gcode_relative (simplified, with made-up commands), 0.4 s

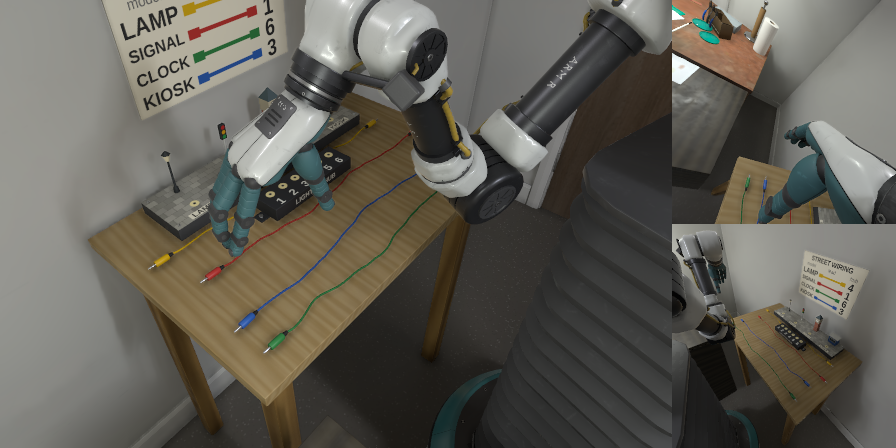R 491 -268 268, 0 0 -100, 100 0 0, 96, tips 15 -12 123, 21 106 124, 4 106 125, -13 107 122, -28 104 102. Base. Camera 653 92 633, -39 -61 -69, -83 55 -1

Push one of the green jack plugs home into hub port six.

G91 G1 X0.6 Y-0.6 Z-0.4
M100 (base) 0.7 1.7 4.0
